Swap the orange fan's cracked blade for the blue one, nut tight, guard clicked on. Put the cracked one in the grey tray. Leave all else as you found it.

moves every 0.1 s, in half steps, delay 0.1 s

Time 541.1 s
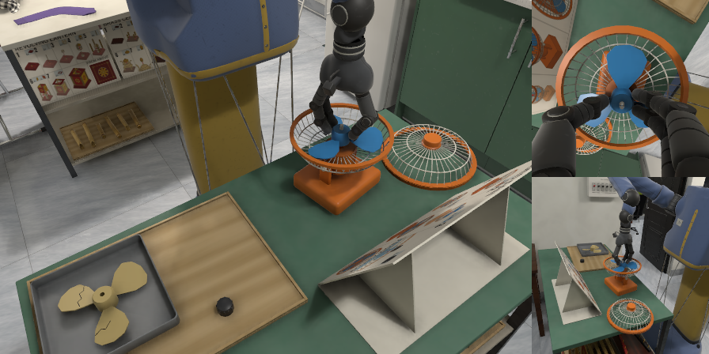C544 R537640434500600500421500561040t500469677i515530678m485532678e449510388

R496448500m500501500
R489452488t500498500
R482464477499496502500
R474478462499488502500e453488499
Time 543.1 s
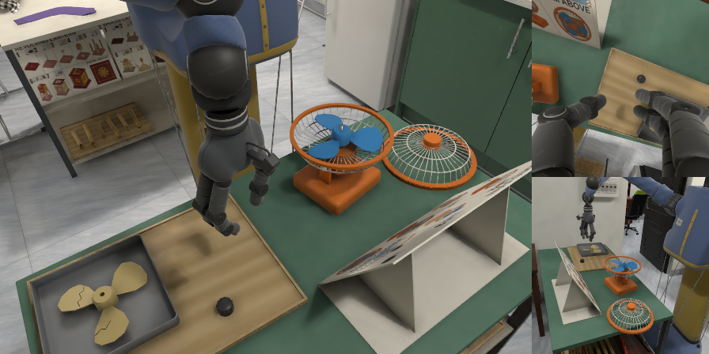C544 R482631362501600501433501426046t500465677i515533678m485534678e381511391

R452546437
R467572458
R485590479
R496600495e515548476
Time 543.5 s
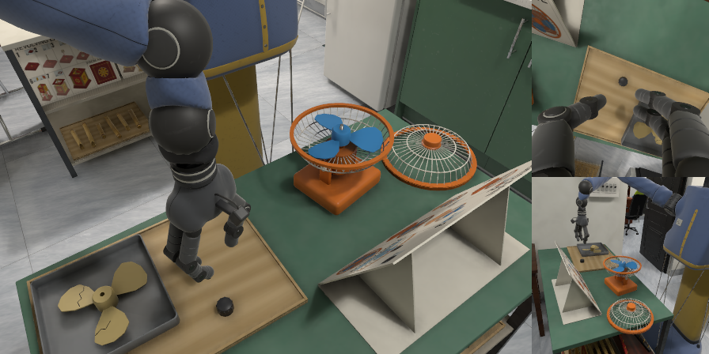C544 R474645352501600501433501426046t500465677i515533678m485534678e378521388

R501602503497500501500
R501590506e510564476
R501574506e496582476
R501554506e488580481
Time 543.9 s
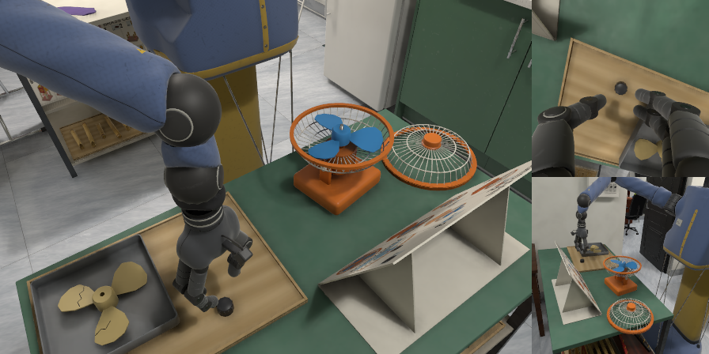C544 R474663351500600501433500426046t500465677i515533678m485534678e381529384

R500534504e489560488
R502516504e494532494
Re499514497
hold
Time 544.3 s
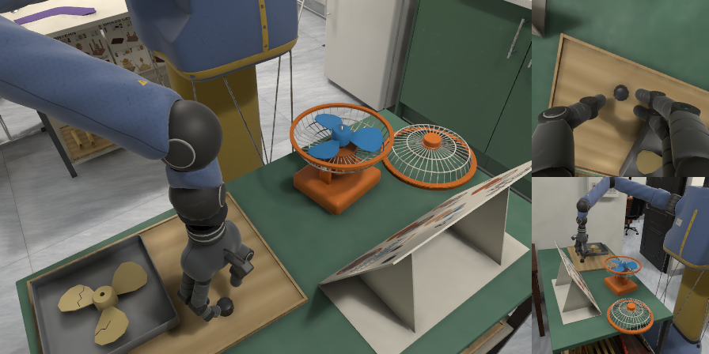C544 R474670351500600500433500426046t500465677i515533678m485534678e379540382

hold
R501500503t500501500m500499500
R501510503t500503499i500498499m500497499
R501522503t500514496i500490497m500489497
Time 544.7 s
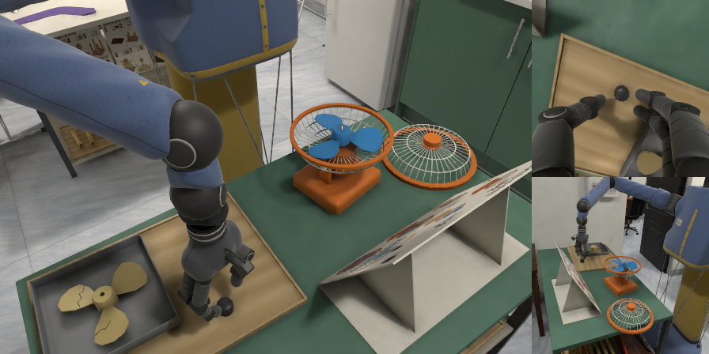C544 R474671352500600500433500426046t500465677i515533678m485533678e379540382

R501534503t500505499i500497499m500496499
R500538504t500514496i500489498m500489497
R498532503t500494502i500503502m500504502
R501520503
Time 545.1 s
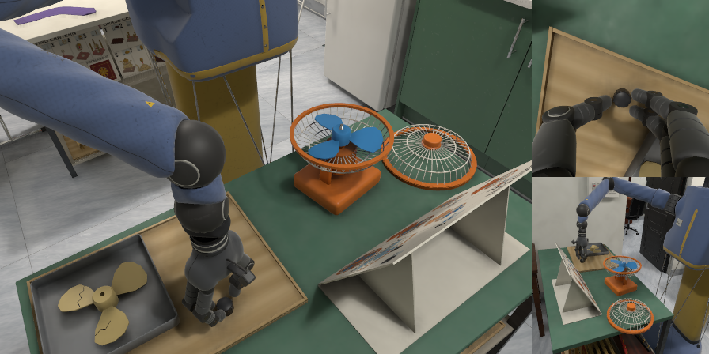C544 R473679352500600500433500426025t500477674i515525676m485524676e380545380

R501508503t500491503
hold
R501496503
hold
Rt500504500i500496500m500495500
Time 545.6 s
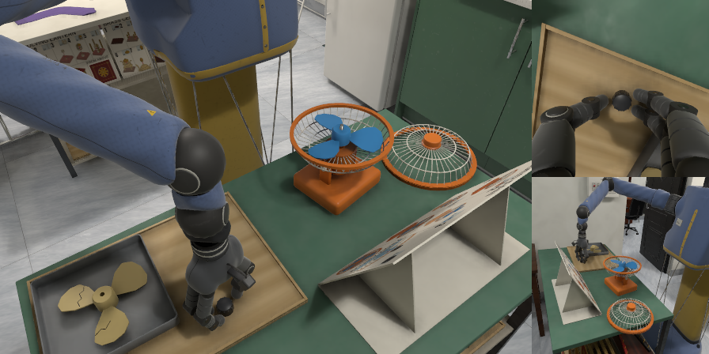C544 R474681352500600500433500426039t500468676i515530678m485530678e380546380

Rt500505500
Ri500495500m500495500
Rt500505500i500495500m500495500
Rt500505500i500495500m500495500
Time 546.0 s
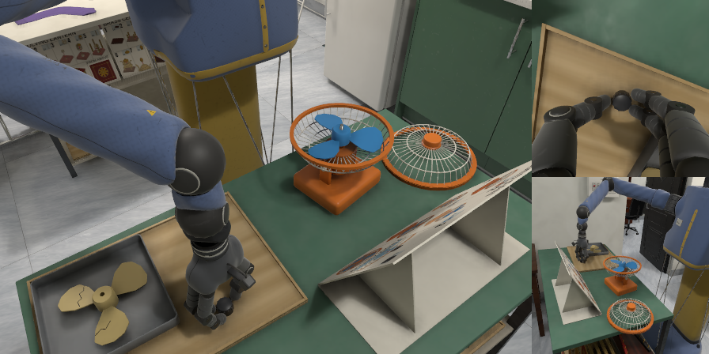C544 R474681352500600500433500426029t500474676i515525678m485525678e380546380

Ri500495500m500495500
Rt500505500i500495500m500495500
Rt500503499i500498499m500497499
Rt500510496i500494497m500493497
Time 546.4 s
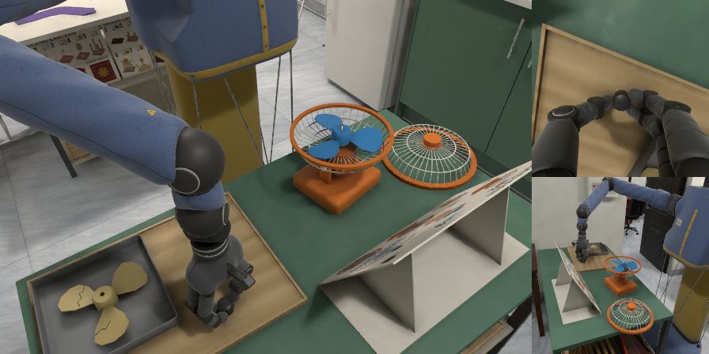C544 R474681352500600500433500426023t500476677i515522678m485522679e380546380

Rt500516493i500489495m500488495
R501496503t500517493i500487496m500487495
R501484503
R501468503
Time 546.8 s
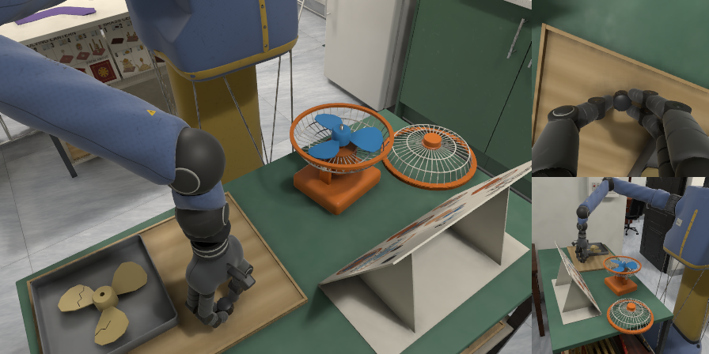C544 R473680352500600500433500426021t500478676i515521678m485521678e380546380

R501442503
R501420503e494464510
R501402503e492454514
R502392504e490452515
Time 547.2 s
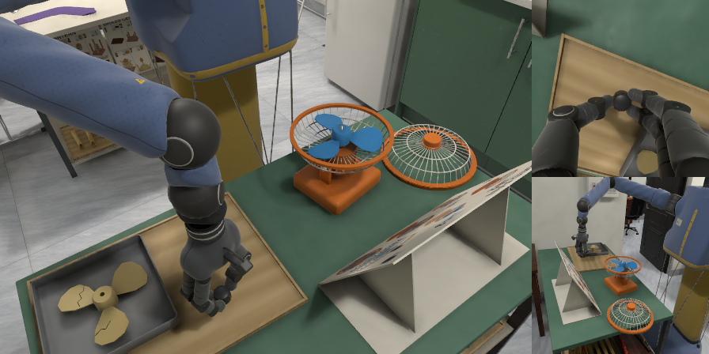C544 R473667352501600500433500426021t500478676i515521678m485521678e378541382

R502390504e492454516
R502392504e495454516
R509398513e500456514
R521406527
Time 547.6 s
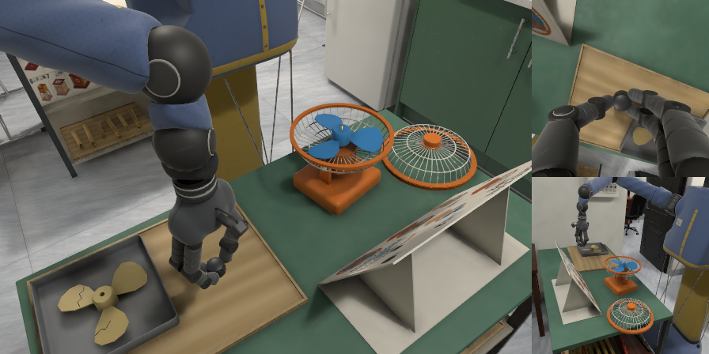C544 R474645352501600499433500426021t500478676i515521678m485521678e375530386

R536430548e525462506
R550454567e541446507
R560476578502492501500e550452503
R563488584502484501500e552472497
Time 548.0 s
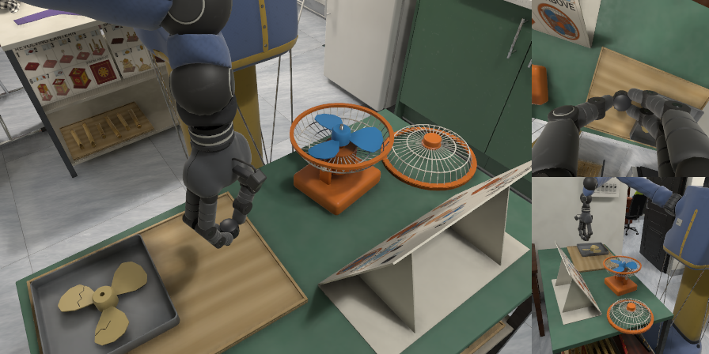C544 R484631365500600499434500424021t500478676i515521678m485521678e382516389

R563498587502476501500e552486492
R562498589500470500500e552488492
R562498586501466498500e554488494
R561498583503464499500
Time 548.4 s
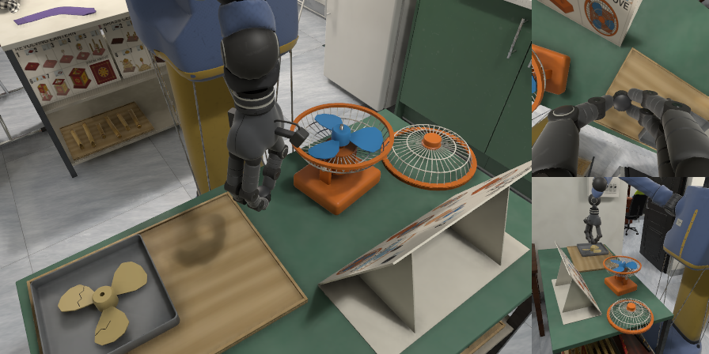C544 R495631381500600499449499414020t500478676i515521678m485521678e391513388

R559496579503464499500
R555498577501464498500
R553496573501466498500
R552496575500466500500e563486502
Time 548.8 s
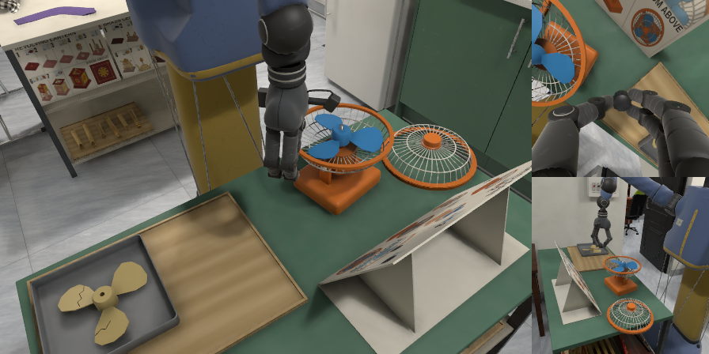C544 R508631397500600500473500404020t500478676i515521678m485521678e404510387

R555498574500466500500e566484504
R555498577503466499500e568488505
R557498578503466499500
R558496581501466498500
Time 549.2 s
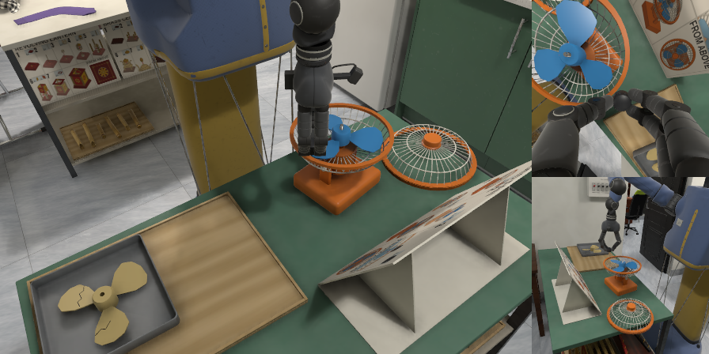C544 R519631413500600500499500400021t500478676i515521678m485521678e420505388

R558498581500468500500
R555498577500472500500
R547498565501478498500e561494512
R537498554501484498500
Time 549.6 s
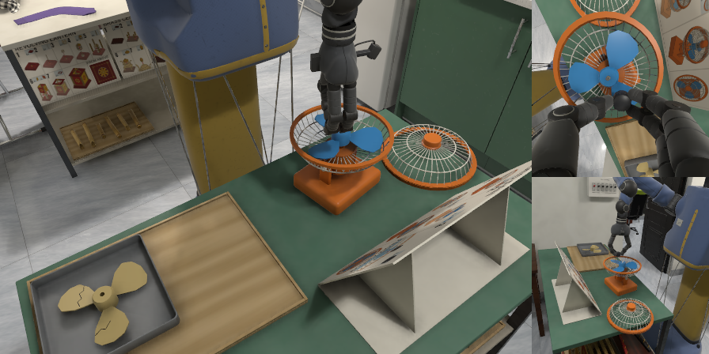C544 R531631429500600500521500402021t500478676i515521678m485521678e438503390

R524496536501490498500
R516498524500494500500
hold
R504498505
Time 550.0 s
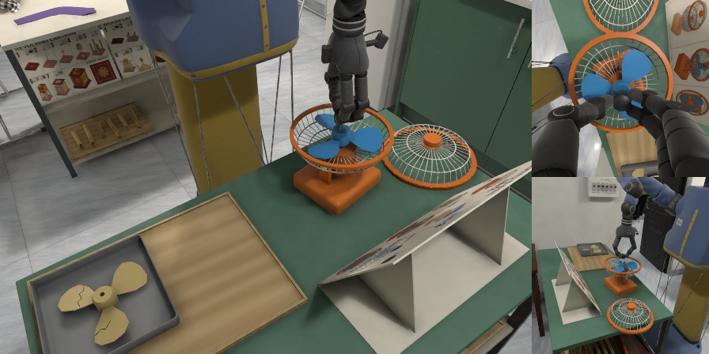C544 R536631436500600499528500404021t500478676i515521678m485521678e446502392

R502496501501500498500
hold
hold
hold
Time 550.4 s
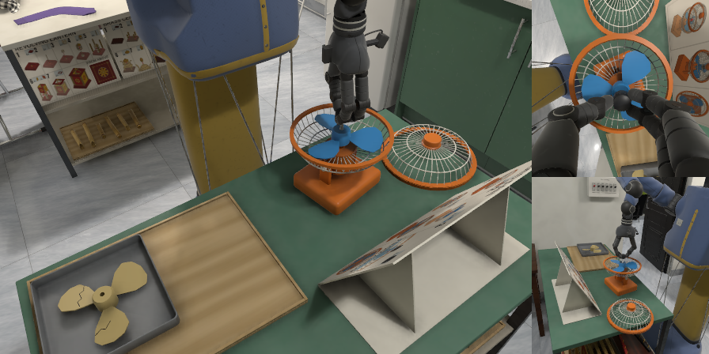C544 R536631435500600500528500404021t500478676i515521678m485521678e446502392

R501508506
R500516507
R500518504
R501516503
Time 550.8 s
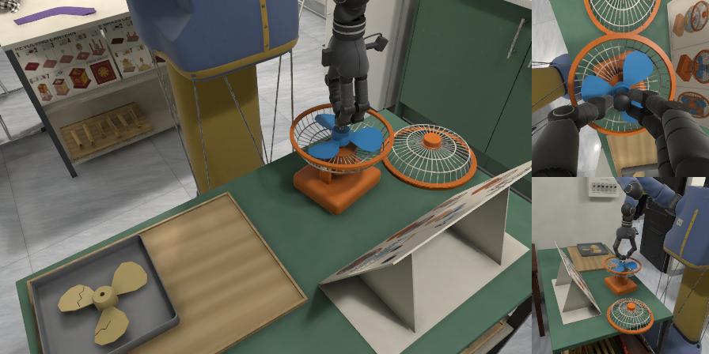C544 R536634436500600500528500404021t500478676i515521678m485521678e447503392

R501514503
R500508504
R500504504
Ri500487495
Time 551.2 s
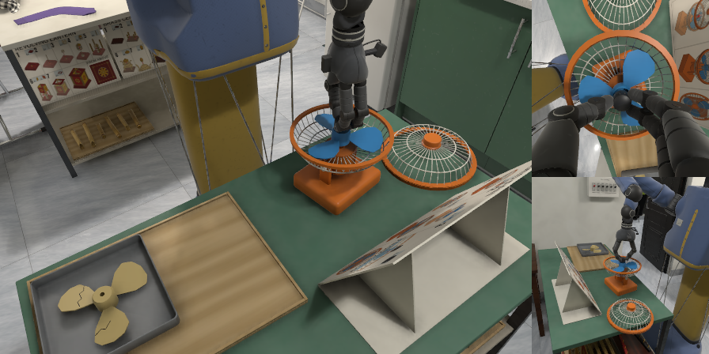C544 R536637436500600500528500404020t500478676i515521678m485521678e448505391

hold
hold
R500500504
R500502504
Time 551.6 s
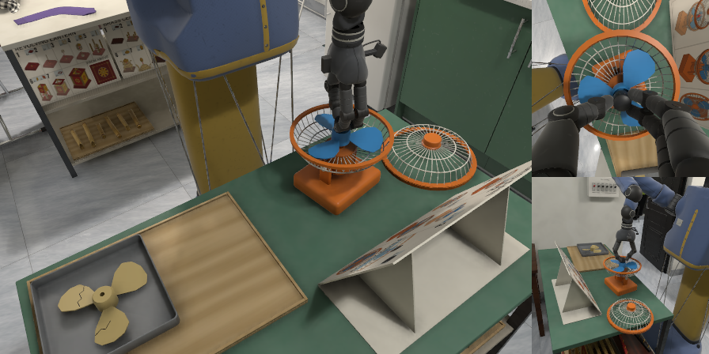C544 R536637436500600500528500404020t500478676i515521677m485521678e448505391

R501504503
R500504504500506500500
R500502504500540500500
R502502504502574501500e500516493
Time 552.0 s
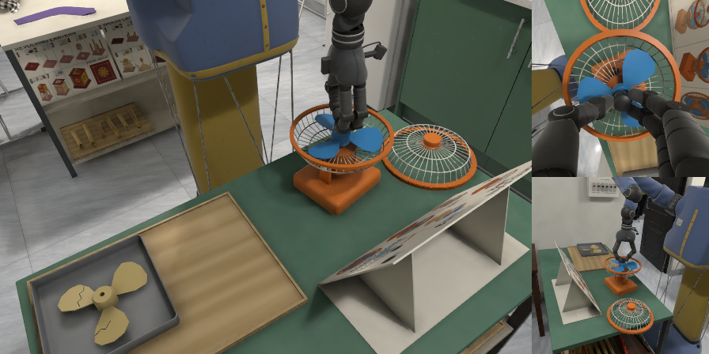C544 R536637436501600500517500401020t500479676i515522677m485521678e448507390

R502502504502592501500
R501502503502596501500
R501502503500596500500e499524487
R500502504500596500500
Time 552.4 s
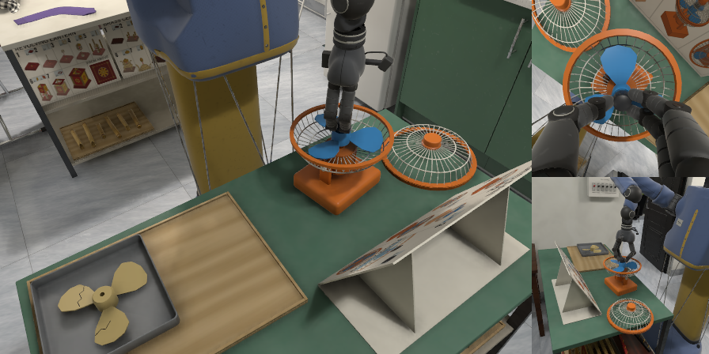C544 R537637436500600500458500409020t500478676i515521677m485521678e448509389

R500502504500596500500e497520489
R498502503502598501500
R498502503502600501500e496520491
R498502503500598500500
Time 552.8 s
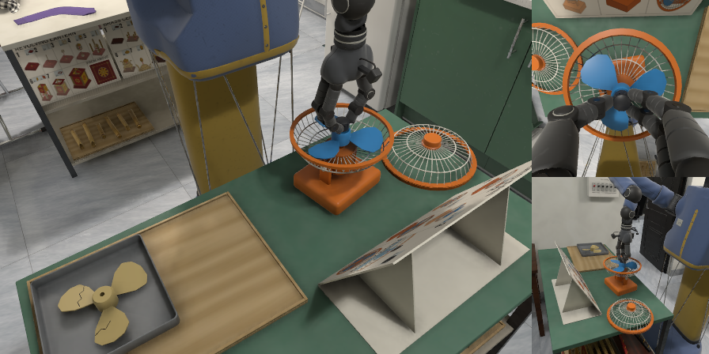C544 R537638435500600500405500468020t500478676i515521677m485520677e448513387

R498502503500596500500
R498502503502596501500e497522489
R498502503502596501500
R497502505500596500500
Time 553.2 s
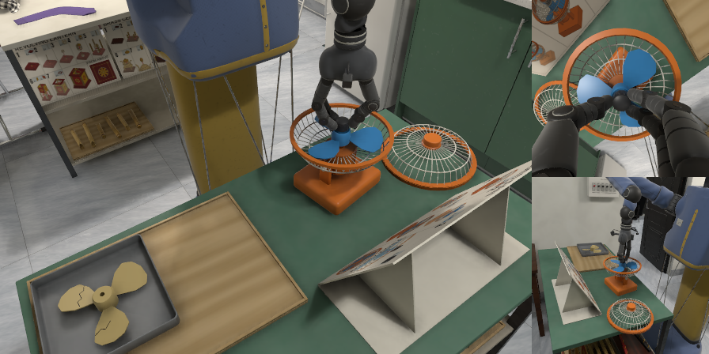C544 R537638435500600500407500538020t500477676i515521677m485520677e448517385

R497502505500596500500e497518493
R497502505502596501500
R497502505502596501500
R497502505502596501500e496520491
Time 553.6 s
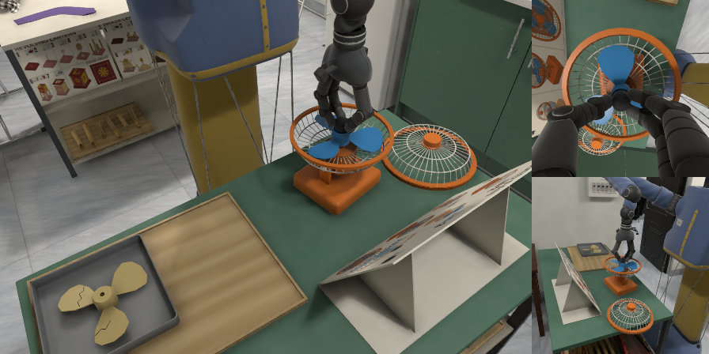C544 R537638435501600500455500589020t500477676i515520677m485520677e447520384

R497502505502596501500
R497502505502596501500
R497502505502594501500e495520492
R496502507502592501500
